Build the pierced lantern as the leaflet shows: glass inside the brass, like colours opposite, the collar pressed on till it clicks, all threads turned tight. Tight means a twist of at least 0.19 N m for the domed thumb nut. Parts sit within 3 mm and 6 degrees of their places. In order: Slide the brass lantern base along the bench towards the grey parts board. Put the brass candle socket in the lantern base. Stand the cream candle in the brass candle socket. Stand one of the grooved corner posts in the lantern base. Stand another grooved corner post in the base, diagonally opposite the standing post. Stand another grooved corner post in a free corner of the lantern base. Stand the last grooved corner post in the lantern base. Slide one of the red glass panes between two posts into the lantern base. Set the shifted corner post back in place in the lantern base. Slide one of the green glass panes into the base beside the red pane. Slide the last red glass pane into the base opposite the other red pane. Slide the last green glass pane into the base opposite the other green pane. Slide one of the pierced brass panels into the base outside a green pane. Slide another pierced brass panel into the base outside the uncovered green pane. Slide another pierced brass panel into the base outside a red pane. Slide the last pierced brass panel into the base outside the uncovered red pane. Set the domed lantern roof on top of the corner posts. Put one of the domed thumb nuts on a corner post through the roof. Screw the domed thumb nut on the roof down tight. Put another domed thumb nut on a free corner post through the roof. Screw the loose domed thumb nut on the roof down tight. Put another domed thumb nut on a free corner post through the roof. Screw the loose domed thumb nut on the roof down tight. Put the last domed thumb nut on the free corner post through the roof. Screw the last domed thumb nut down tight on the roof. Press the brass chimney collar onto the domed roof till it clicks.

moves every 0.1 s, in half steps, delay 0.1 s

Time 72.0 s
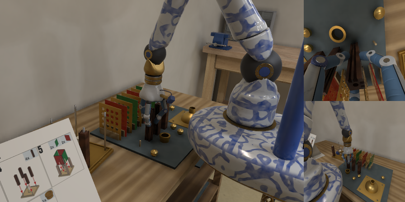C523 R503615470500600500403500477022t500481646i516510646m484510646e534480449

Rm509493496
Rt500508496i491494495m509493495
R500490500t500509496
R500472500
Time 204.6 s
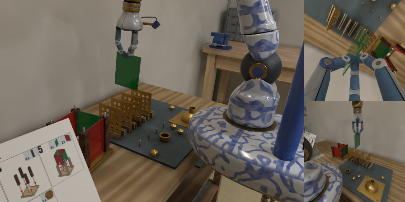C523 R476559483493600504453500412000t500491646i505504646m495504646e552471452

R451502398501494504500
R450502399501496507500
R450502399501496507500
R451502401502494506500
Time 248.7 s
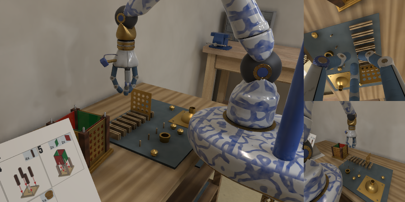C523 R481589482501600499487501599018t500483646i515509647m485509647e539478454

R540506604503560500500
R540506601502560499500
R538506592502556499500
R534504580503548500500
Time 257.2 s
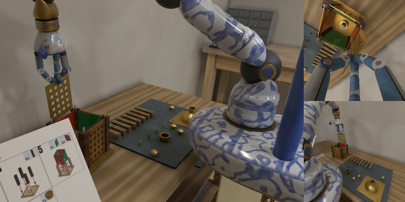C523 R431570440502599511408498539000t500491646i505503645m495503646e511501439

R503506507494500502500
R503508507494500502500
R502508506
R504508505496500501500
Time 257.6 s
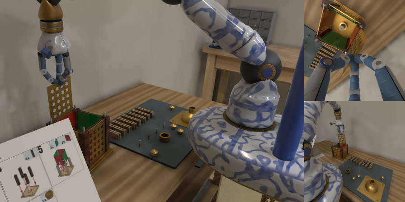C523 R431571441501600507408498539000t500491646i505503645m495503646e512500440

hold
R501500502
hold
hold
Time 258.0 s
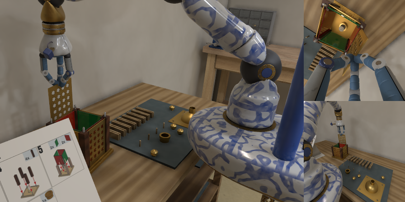C523 R432573442500600505408498540000t500491646i505503645m495503646e512499441

R500498500
hold
R502504506497498503500
R505512509493498503500
R506526511493500503500
R502542509494500502500
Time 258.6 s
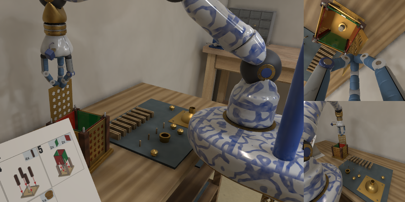C523 R432575443499600502408498539000t500491646i505503645m495503646e513498444

R499560506496500501500
R500572503497500500500
R500572500499500498500
R499564498
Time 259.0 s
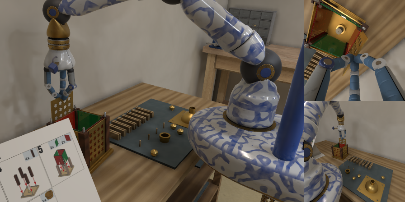C523 R432588444498600499408499539000t500492646i505503646m495504646e510502445

R500550500
R500534500
R500516500
hold
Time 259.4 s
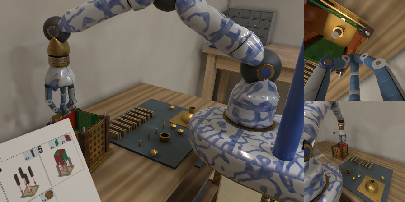C523 R432597444499600499408499539000t500492646i505504646m495504646e508505445

R500498500499500498500
hold
hold
Rt500517490i479488484m520488484
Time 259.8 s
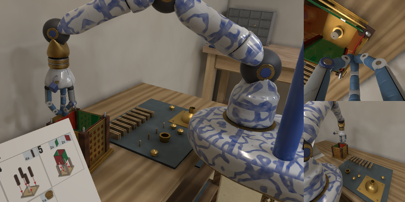C523 R432598444500600499408500539000t500492646i505504646m495504646e508506445

Rt500506497i492496496m507496496
Rt500499500i501500500m499500500
Rt500499500i501500500m499500500
Rt500499499i501500499m499500499
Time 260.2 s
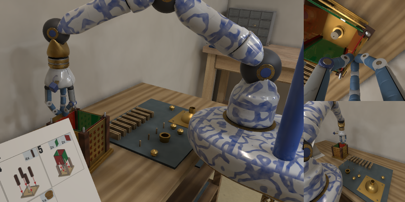C523 R432598444500600499408500539003t500489647i507505647m493505647e508506445

R503500500t500498499i501500499m499500499
Rt500492500i507504500m493504500
Rt500494501m492504501
Rt500496501i506503501
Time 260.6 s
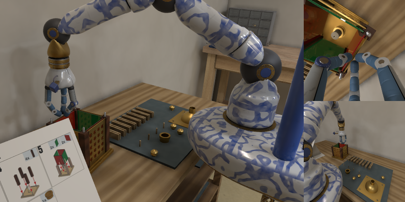C523 R432598444500600499408500539011t500485646i511506646m490506646e508506445

hold
R500496500t500499500
R500484500i501501500
R499470498
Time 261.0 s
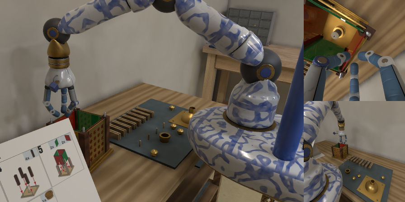C523 R432597444500600499408500539019t500482646i515508647m485509647e508505445

R497460493
R493456485
R491466479
R492482478
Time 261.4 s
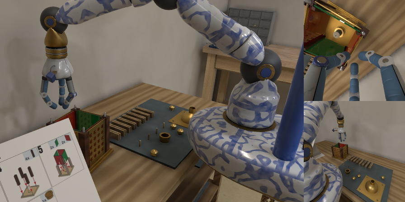C523 R431589441500600499408500539019t500482646i515509646m485509647e509504444

R494494487
R499498496
hold
R500500500
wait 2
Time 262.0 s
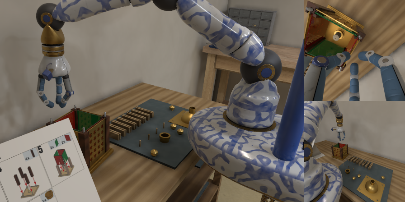C523 R430588439500600499408500539019t500482646i515509646m485509647e509504443

hold
R500502500
hold
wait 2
R511488507t500494500i505503500m495503500
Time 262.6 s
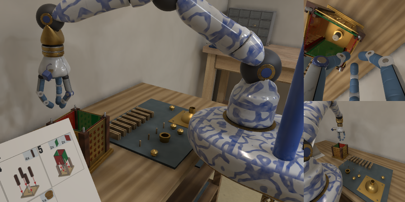C523 R430588439500600499408500539019t500482646i515509646m485509647e509504443

R524482517500504500500t500489500i510505500m490506500
R548490531500508500500i509505500
R568506543500512500500
R583514552500514500500
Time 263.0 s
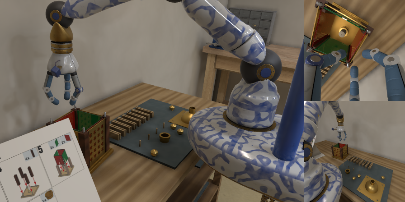C523 R439587445499600499410500544040t500472646i524514646m476514647e516495446

R589516556500514500500
R592516557500514500500
R592516557500514497500
R590518558500516497500
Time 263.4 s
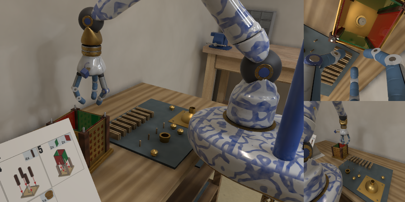C523 R458591457499600499415499553042t500471646i525514646m475515647e527485450

R590518558500516497500
R593516558502514499500
R592516557500514500500
R590518558499516498500
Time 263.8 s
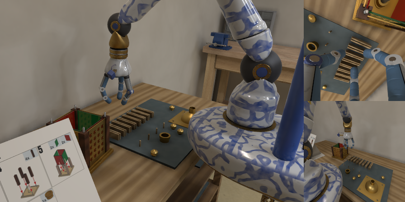C523 R478595470498600499422499562042t500471646i525514646m475515647e537478453

R590518558500516497500
R590518558500514497500
R592516557502514499500
R590516558502514499500
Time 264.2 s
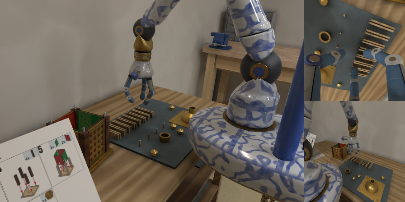C523 R497599483499600500429499571042t500471646i525514646m475515647e545475457

R589516557499516498500
R589518557499516498500
R592518557502514499500
R592518557502514499500
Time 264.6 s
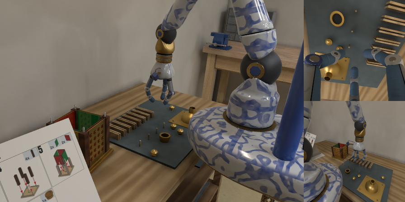C523 R516602495499600500438500578042t500471646i525514646m475515647e552474462

R590516558502516499500
R590518558502516499500
R589518557502514499500
R581516550500512497500
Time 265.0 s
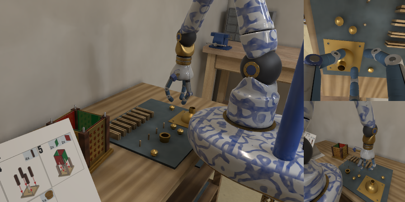C523 R536606508499600500447499585042t500471646i525514646m475515647e557475470

R569514544500512497500
R551514531500510500500
R532514520
R515508509502502499500
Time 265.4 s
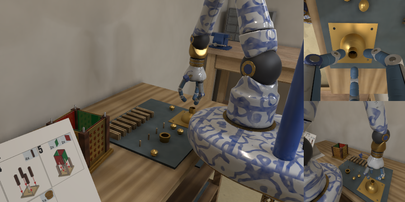C523 R546609514499600500452500588042t500471646i525514646m475515647e560476475

hold
hold
R500500500
hold
R500506500
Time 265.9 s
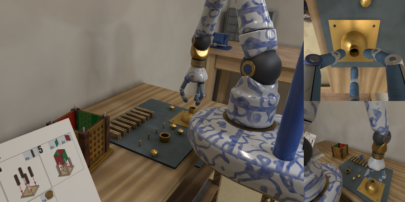C523 R548610515500600500453499588042t500471646i525514646m475515647e560477476

R501516502
R501528502
R501538502499500498500
R501536502
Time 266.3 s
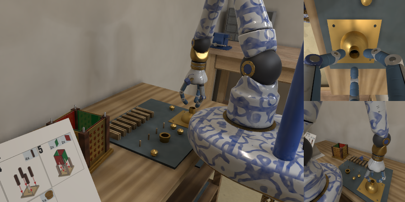C523 R548614516500600500453500588042t500471646i525514646m475515647e558480481

R501528502
R502518499
hold
hold
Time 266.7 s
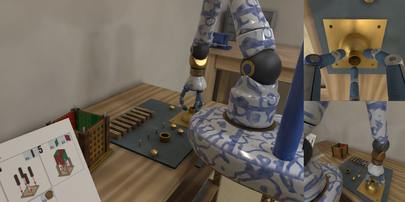C523 R548620516500600500453500588042t500471646i525514646m475515647e557482484

hold
Rt500505500i496498500m505497500
hold
Rt500505500i496498500m505497500
Rt500505500i496498500m505497499
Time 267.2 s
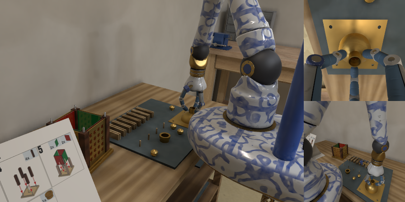C523 R548620516500600500453500588034t500476646i522513646m479512647e557482484

Rt500504500i496498500m505497499
Rt500504500i496498500m505497500
Rt500505500i496497500m499500500
Rt500504498i494497497m506497497
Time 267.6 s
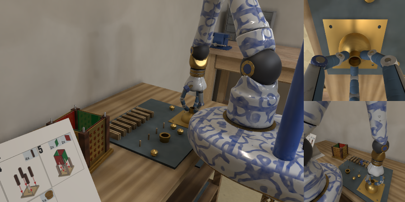C523 R548620516500600500453500588025t500481647i518511647m482511647e557482484

Rt500513493i483490490m518490489
Rt500518490i477486485m525486484
Rt500517491i478487486m523487485
Ri478488487m523488487
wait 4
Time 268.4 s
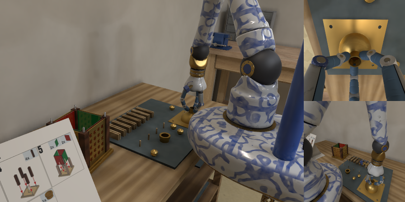C523 R548620516500600500453500588022t500482645i518509646m484509646e557482484

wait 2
R500476500
R497454497t500516492i477489487
R491428492t500517491i475488485m524488485
R482408484t500520489i473486482m527486482
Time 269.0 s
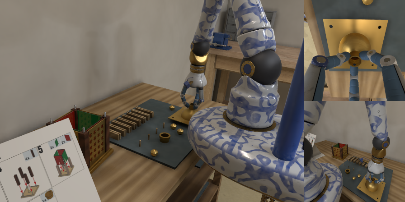C523 R547612515500600500453500588022t500482645i517510646m483509646e559478477

R465404469500498500500t500522488i470485480m530485479
R450412453t500523487i469484478m531484477
R435430442500496500500t500522487i469483478
R426448434m532484477
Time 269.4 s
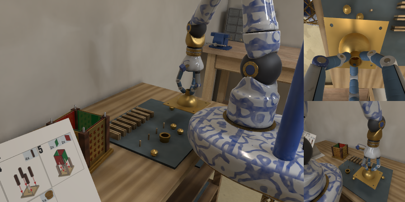C523 R537594506500600501451500587021t500483645i517511646m483508646e564470459

R421464428497496500500
R418472424497496500500
R416474424498494501500
R416474424m532485477
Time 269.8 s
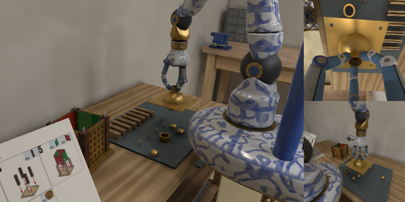C523 R520588490501600500448500586021t500483645i517511646m483508646e564468452

R417474426498496501500
R417474426498496501500
R416474424498496501500
R416472424498496501500m533486477
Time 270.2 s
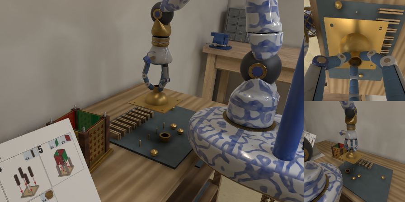C523 R505583476501600500446501584021t500484645i517511646m483509646e562468449

R417472426498494501500
R417474426
R418474424498496501500
R419474424498496501500
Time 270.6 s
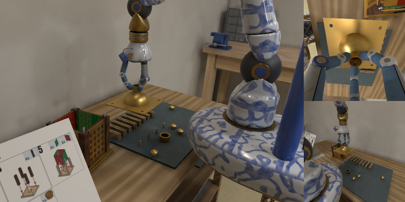C523 R485577457501600499443501582021t500484645i517511646m484509646e552471447

R419472424500494503500
R417472426
R417472426498496501500
R421478428498496501500
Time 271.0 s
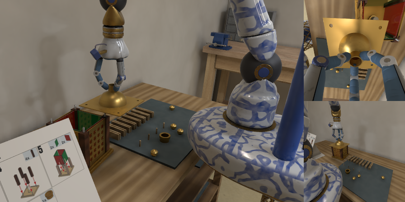C523 R468572441501600499441501580021t500484645i517511646m484509646e541475444

R434502437498496501500
R450526453
R471538474500498503500
R491536492
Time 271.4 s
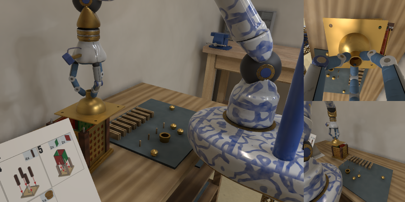C523 R456577430501600499439501579021t500484645i517511646m484509646e530482441

R503520500t500521488i468483477m533486477
hold
hold
hold
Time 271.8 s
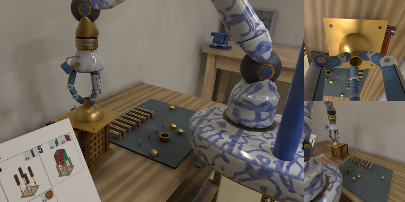C523 R456580430500600499439501579021t500484645i517511646m484509646e529482441

R501496502
hold
R501498502
hold
R501496502t500520489m534487477
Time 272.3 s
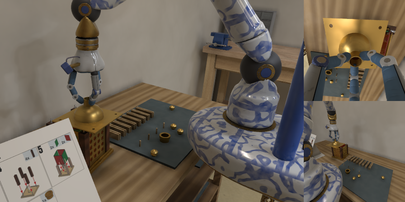C523 R456580430500600499439501579021t500484645i517511646m484509646e529482442

hold
hold
R489496509500498500500
R478496518501498502500
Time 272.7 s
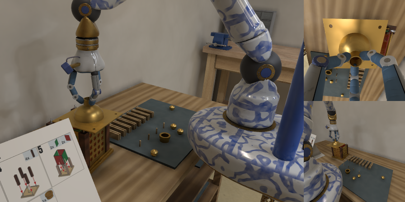C523 R456580431500600499438501579021t500484645i518510646m484510646e529483442

R469498528501496502500
R464498532504496502500
R469500525504496502500
R480502516
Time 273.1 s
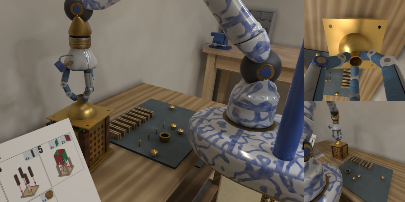C523 R448581437499600501436499577021t500484645i518510646m484510646e524487443

R491500508
hold
hold
hold
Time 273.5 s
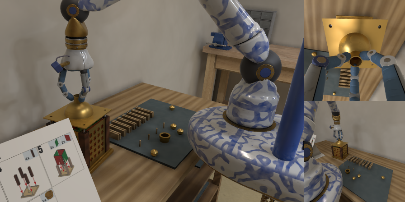C523 R447581438499600501436499577021t500484645i518510646m484510646e523488444

hold
Rt500519489i467484476m533486476
R502494499
hold
